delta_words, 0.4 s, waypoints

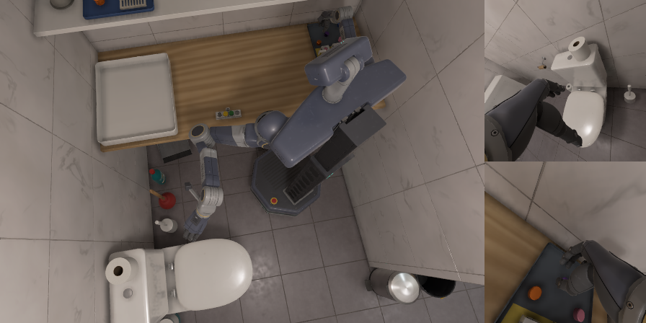R 465 1312 1195, 0 100 0, -18 0 98, 27, tips 15 26 125, 24 68 126, 6 68 125, -10 40 66, -21 39 59. L -190 1191 90, 0 100 0, 65 0 76, 96, tips 15 12 123, 21 -106 124, 4 -106 125, -13 -107 122, -28 -104 102. Base. Camera 2205, 0 96 29, 100 0 0

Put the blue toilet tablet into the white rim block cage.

R right 121 down 16 away 72 cw 3 open 1t499500500i499500500m500500500r500500500l500500500 L up 1
